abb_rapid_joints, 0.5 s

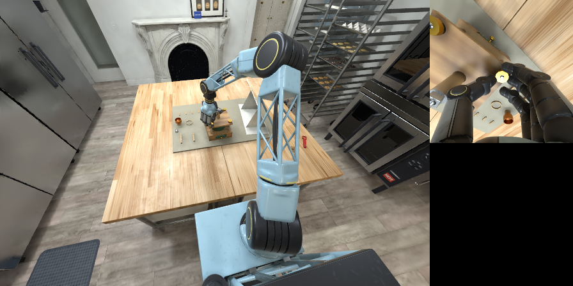R joints 19 44 34 93 -29 52 -102, 777 48 1087, 0 1 -100, -61 79 1, 20, tips 0 -22 175, 30 8 177, 0 22 178, -30 7 177. Torso joints 644. Base. Camera 15 186 1791, 62 -14 -77, -22 -98 0
MoveAbsJ [19.3,43.9,33.6,93.3,-28.8,51.7,-102.4], vmax, fine, tool0;
g_MoveTo 20.4;
Set_thumb [0.0,-21.8,175.1];
Set_index [30.3,8.3,176.9];
Set_middle [0.0,21.9,177.9];
Set_ring [-30.3,7.2,176.7];
Set_torso [644.5];
Set_base [0.0,0.0,0.0];

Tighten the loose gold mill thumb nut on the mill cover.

MoveAbsJ [10.6,41.0,19.8,92.9,-16.7,49.3,-54.9], vmax, fine, tool0;
g_MoveTo 2.5;
Set_thumb [0.0,5.2,163.1];
Set_index [30.3,-3.1,172.8];
Set_middle [0.0,2.3,170.8];
Set_ring [-30.3,-4.4,171.9];
